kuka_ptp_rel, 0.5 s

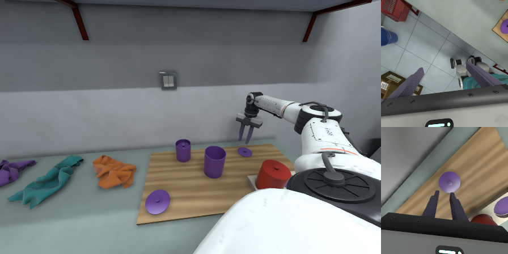R joints 61 87 -67 52 -87 85 -124, 313 -740 117, 0 0 -100, -100 3 0, 32. L joints 139 62 -98 109 125 -115 54, 330 300 411, 0 0 -100, 0 -100 0, 128. Torso joints 387. Base. Head -47 31. Camera 131 -66 580, 58 -63 -51, -74 -68 0

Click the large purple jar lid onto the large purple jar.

R: PTP_REL {A1 -5.92, A2 -2.71, A3 -3.05, A4 -8.06, A5 6.11, A6 -6.91, A7 -6.51}
